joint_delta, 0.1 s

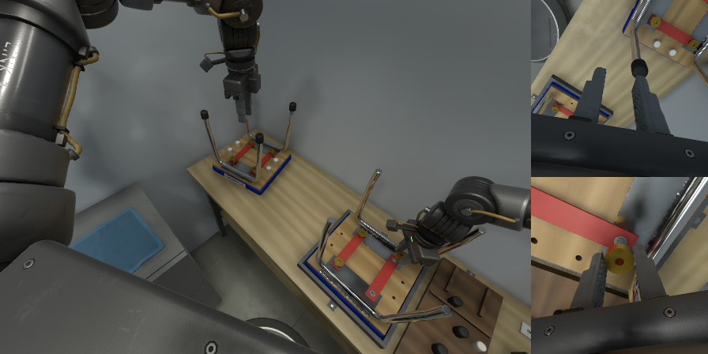R joints 85 38 -117 100 -61 -9 -129, 483 -293 106, 0 0 -100, 98 19 0, 29. L joints 123 21 -126 81 -72 34 -125, 601 249 410, 0 -1 -100, 100 -2 0, 29. Torso joints 821. Base. Camera 123 25 753, 61 21 -76, 32 -95 0

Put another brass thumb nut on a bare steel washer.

R478494496479518489485495 L500501500501500500500500 B500500500
